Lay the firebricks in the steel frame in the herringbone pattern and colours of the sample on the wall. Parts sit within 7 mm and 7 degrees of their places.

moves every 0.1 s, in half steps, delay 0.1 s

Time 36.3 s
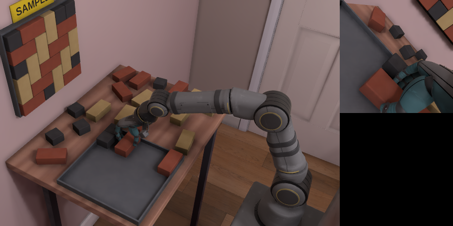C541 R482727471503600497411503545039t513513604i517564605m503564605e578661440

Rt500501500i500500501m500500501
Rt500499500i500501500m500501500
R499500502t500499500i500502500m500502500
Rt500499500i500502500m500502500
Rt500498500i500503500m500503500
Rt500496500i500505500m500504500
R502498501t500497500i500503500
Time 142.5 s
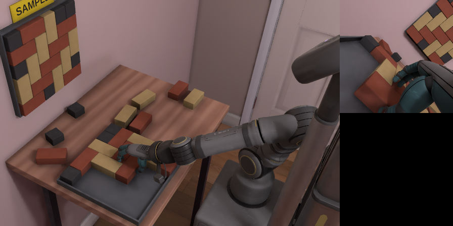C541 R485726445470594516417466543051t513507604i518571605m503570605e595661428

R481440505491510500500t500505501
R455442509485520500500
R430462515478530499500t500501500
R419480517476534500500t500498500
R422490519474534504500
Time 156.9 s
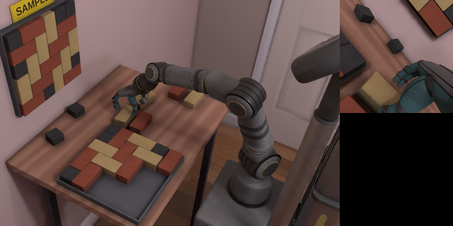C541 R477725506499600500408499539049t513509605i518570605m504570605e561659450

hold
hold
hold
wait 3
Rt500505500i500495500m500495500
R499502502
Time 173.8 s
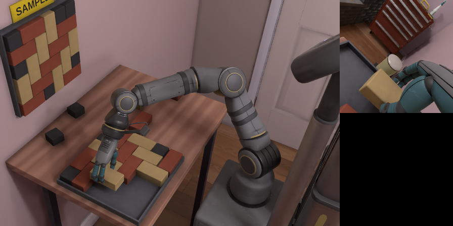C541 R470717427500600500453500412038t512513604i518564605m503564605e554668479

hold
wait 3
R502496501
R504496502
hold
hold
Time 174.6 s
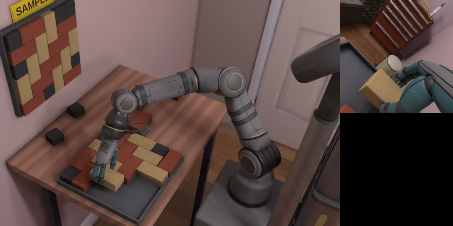C541 R471717427499600500453499412038t512513604i518564605m503564605e554668480

hold
R502512501502500494500
R501526498506500492500
R501542498506500492500
R500548500
R497542501
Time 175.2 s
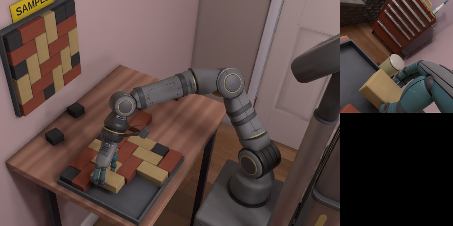C541 R471721427503600502453503412038t512513604i518564605m503564605e552669479

R494532504
hold
R498508504
hold
hold
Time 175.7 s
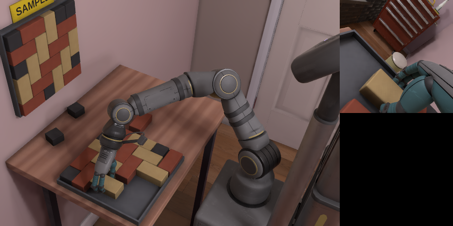C541 R470727427503600502453504412038t512513604i518564605m503564605e551670480

R499500502
hold
Rt501520496i500488497m500493498
Rt500507499i500496499m500498499
Rt500499500i500501500m500501500
R499498502t500499500i500501500m500501500
Rt500499500i500502500m500502500
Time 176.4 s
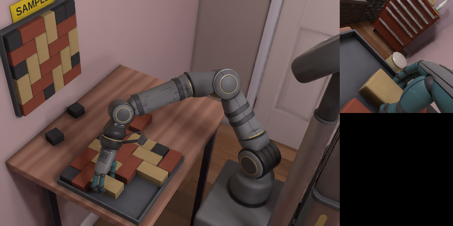C541 R470727427503600502453503412041t512511604i518565605m503565605e551670480

Rt500499500i500503500m500503500
Rt500495500i500505500m500506500
Rt500496500m500504500
R500498500503500499500t500498500
R501498498514500493500t500501500
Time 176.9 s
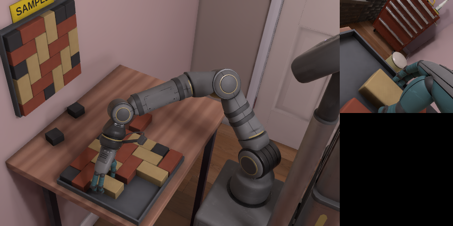C541 R470727427503600502453504412051t512507605i518570605m503570605e551670480

R502496496525500487500
R503494497538500484500
R504494500541500481500
R508494512532500486500
R512496523521500492500
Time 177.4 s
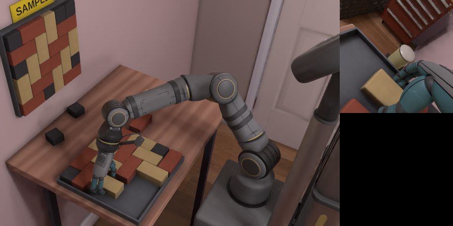C541 R471726427512597521455524414050t512508605i518570605m503570605e546670471

R514498528
R514498528
hold
Rm500499500
hold
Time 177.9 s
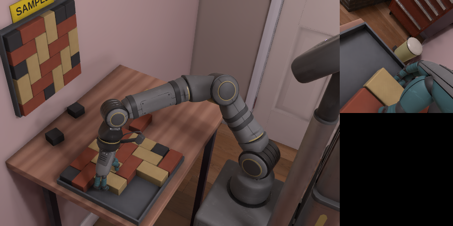C541 R473726432514595527455531416051t512508605i518571605m503571605e548669471

hold
R500476500
R495456502i499498500m500498500
R482440527499502506500
R469440561500502515500i500499500
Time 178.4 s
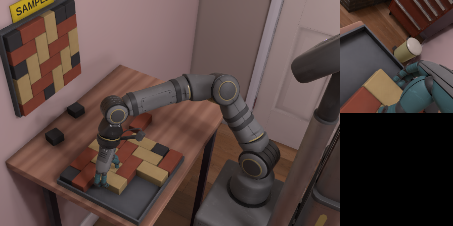C541 R472721432514595527455531416050t512508605i517570605m503570605e548668471

R454456596500504524500m501500500
R446474620502504529500m500501500e516506539
R437490634504504532500
R435496640504504532500
R434498642503506534500
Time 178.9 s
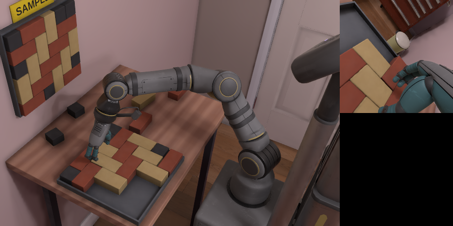C541 R461715454497596528448523418050t512508605i518570605m503570605e550670478

R434500642503506534500
R434500642505506535500
R434500642506506535500
R434500642507506534500
R436502642507506534500
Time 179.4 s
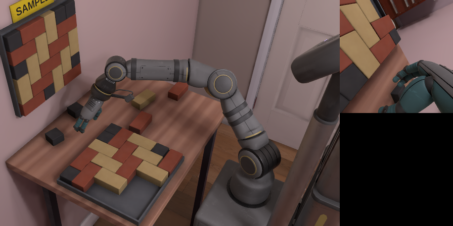C541 R447715481477592531441512420050t512508605i518570605m503570605e549676486

R434506642507504534500
R436512638507504534500
R445524616507504529500
R458534591506504522500
R475530557
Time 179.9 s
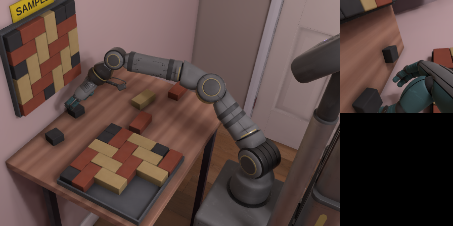C541 R435718506460584535437503422050t512508605i518570605m503570605e544687492

hold
R495508511
hold
hold
hold
R500508500501500503500
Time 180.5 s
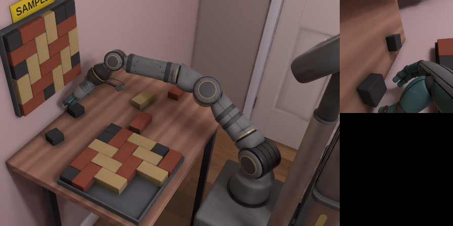C541 R433721510458583536437502423050t512508605i518570605m503570605e543689493

R499518497501498503500
R499528497
R497532497
R498534499
R500532500
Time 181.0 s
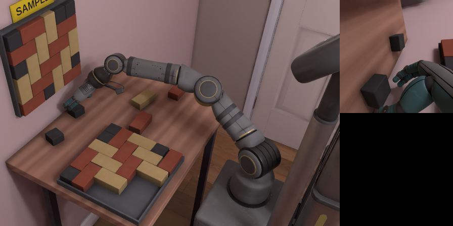C541 R433725509456582537437501422050t512508605i518570605m503570605e543690495

R502524501
hold
hold
hold
hold
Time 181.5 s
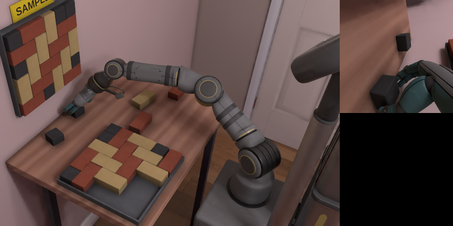C541 R433729509456582537437501422050t512508605i518570605m503570605e544691496

R500500500t500503500i500497500m500497500
R500502500t500505500i500495500m500495500
Ri500495500m500495500
Rt500505500i500495500m500495500
Rt500499500i500500501m500495500
Rt501504500i500497500m500499500
Rt501514498i500491499m500497499
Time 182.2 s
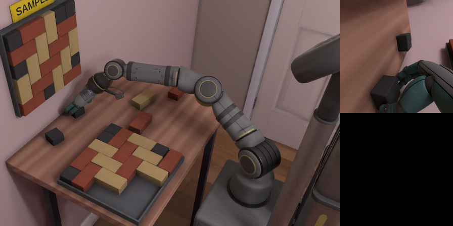C541 R433729509456582536437501422042t512511605i518566606m503565606e544691496

R499496502t502525495i500485497m500494498
R500474500t502525494i499485497m500492498
R501450498t502526494i499483496m500490498
R506422492500504500500i499482496
R511408479500510500500
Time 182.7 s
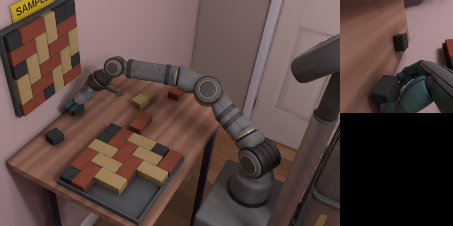C541 R433723509457582537437501422038t513513605i517564605m503564605e543689494

R520416448500522500500i500483496
R530438417500534500500
R538464397500544500500e560396437
R543484386500550500500
R544496384497552501500
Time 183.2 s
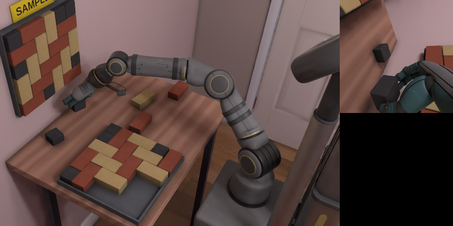C541 R439712494466582546422502438038t513513605i518564605m503564605e551673484

R545500382497552501500
R545498382497552501500
R545496382497552501500
R544494384499554502500
R543494386499554502500
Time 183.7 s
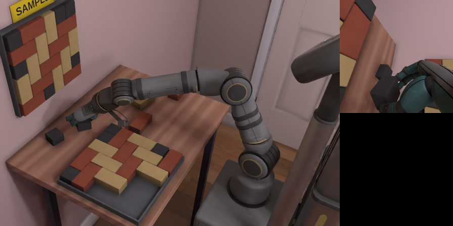C541 R448712471484583554405502468038t513513605i518564605m503564605e557662464

R541496385499554502500
R542496383499554502500
R542498383499554502500
R542498383499554502500
R542498383499554502500
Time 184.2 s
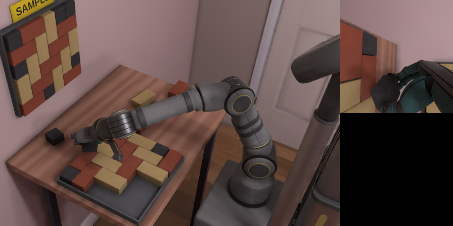C541 R456712449503583556400501504038t513513605i518564605m503564605e554662453

R542500383500554500500
R544504384500554500500
R542510388498552499500
R537524405500544500500
R530534426500536500500
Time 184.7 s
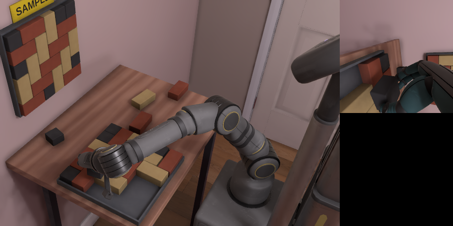C541 R465713426522583551407501538038t513513605i518564605m503564605e544671440

R520530454
R512520477500512500500
R506508492
hold
Rt501526493m501491497
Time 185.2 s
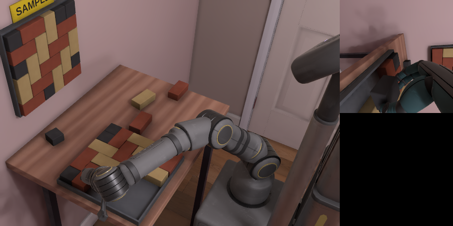C541 R468717420527583549412501547038t513513605i518564605m503564605e541675435

hold
R499500502501500498500
R500512504502500496500
R499526506505500493500
R499540506
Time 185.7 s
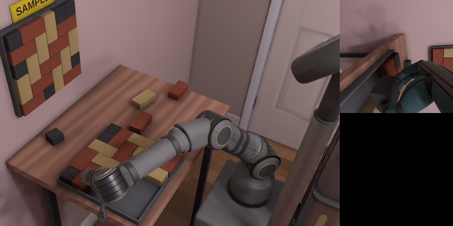C541 R468719420528582550412502547038t512513604i518564605m504564605e540676435

R500548504
R500544504
R502538505
hold
hold
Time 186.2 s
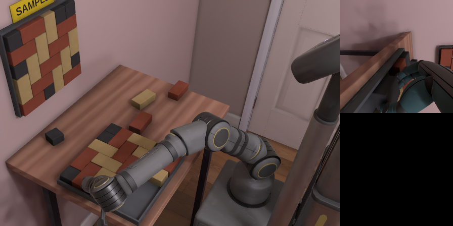C541 R468727421530581551412502547038t512513604i518564605m504564605e539677435

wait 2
Rt501520496i499488497m500493498
Rt500507499i500496499m500497499
Rt500499500i500501500m500501500
Rt500499500i500501500m500501500
Rt500499500i500502500m500502500
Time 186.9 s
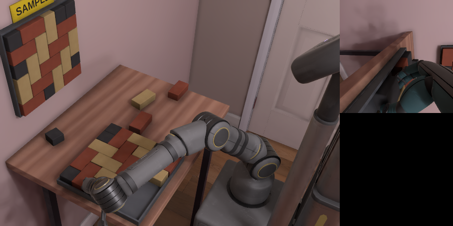C541 R468728421529581551412502547041t512511604i518565605m504565605e539677435

Rt500499500i500502500m500503500
Rt500495500i500505500m500505500
R499498502499500502500t500496500
R501496503493498512500t500498500m500502500e512482518
R503494503485496524500
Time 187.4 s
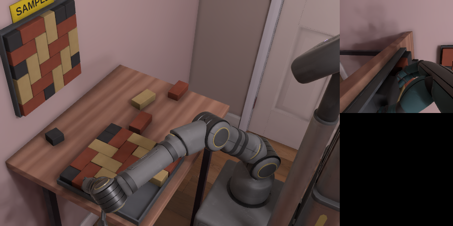C541 R468728421529581551412502547050t512507605i518570605m504570605e539677436

R507492505477494534500t501501500
R508492506474492539500
R508492506472492540500
R508492506473492543500
R508492506473492543500
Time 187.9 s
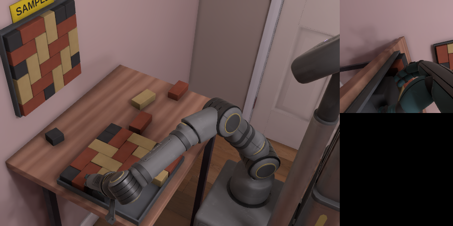C541 R468727421507592539411488544050t513508605i518570605m504570605e550666443

R508494506473492543500
R508494508471492542500
R507496509472494540500
R497496512477494534500
R485498515485496524500
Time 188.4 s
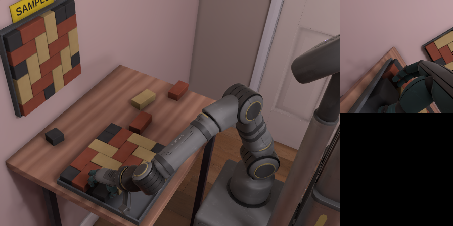C541 R468726421478595521415471543050t513508605i518570605m504570605e562659447

R472498519492498514500
R467498521t500501500
R471498518
R478498515
R487500510
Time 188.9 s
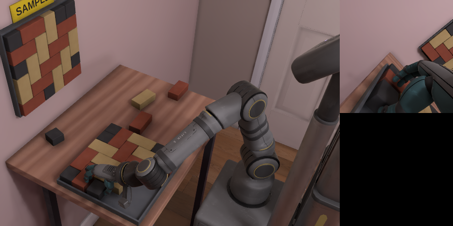C541 R463726424470594516417466544050t513508605i518570605m504570605e561660447

R493500506t500502500
hold
hold
hold
hold
R504478502t499503500
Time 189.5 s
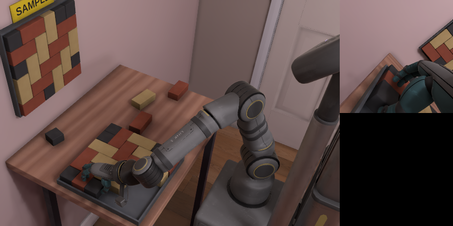C541 R462726425470594516417466544050t513507605i518570605m504570605e560660448

R507456505
R513440530499502497500
R519440563496504494500
R526456601495504491500t501500500
R531474625494506489500t501499500
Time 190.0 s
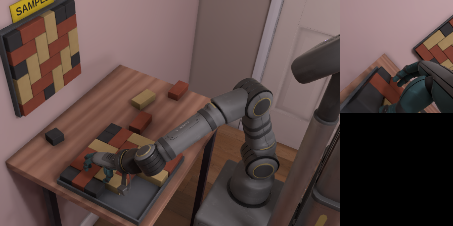C541 R464717432472595515417469545048t512510605i518570605m504570605e568657450

R535488640494506489500
R537494647492508488500t500499500
R538496649492508488500
R538498649492508488500
R536498649494508489500
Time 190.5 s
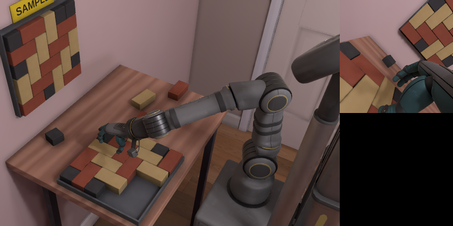C541 R472715460481597512417478551049t513509605i518570605m504570605e579655452

R536498649494508489500
R536498649494508489500
R538498649492508488500
R538498649492508488500
R537498651492508488500
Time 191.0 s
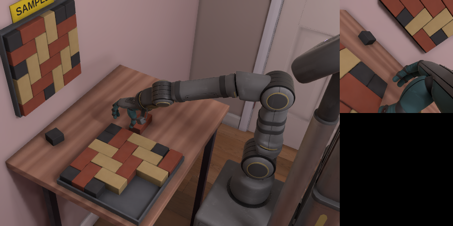C541 R479715488489599507418487556049t513509605i518570605m504570605e582655454

R537500651492506488500
R536500649494506489500
R538504649493506491500
R536512644493506491500
R530526622495506491500
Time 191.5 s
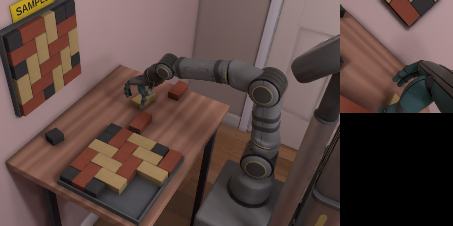C541 R487716517497600502420496560049t513509605i518570605m504570605e575656460

R524538591496504494500
R514532554
R507520529499502497500
hold
hold
